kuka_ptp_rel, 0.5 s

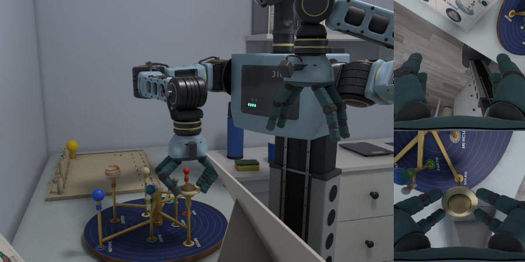R joints 89 8 -90 81 89 -90 -77, 465 38 142, 0 0 -100, -87 50 0, 45, tips 19 -31 116, 19 31 116, -19 31 116, -19 -31 116. L joints 113 69 -84 120 -68 109 -35, 371 263 307, 0 0 -100, 0 -100 0, 112, tips 19 66 131, 19 -66 131, -19 -66 131, -19 66 131. Torso joints 720. Base. Camera 1007 615 448, -69 -70 -21, -71 70 0

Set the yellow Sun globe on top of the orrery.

R: PTP_REL {A1 1.45, A2 1.73, A3 1.39, A4 2.04, A5 1.04, A6 -1.60, A7 1.57}
R: GRIP(54.2)
R: SET_ring({ring_x 0.0, ring_y 0.6, ring_z -1.3})
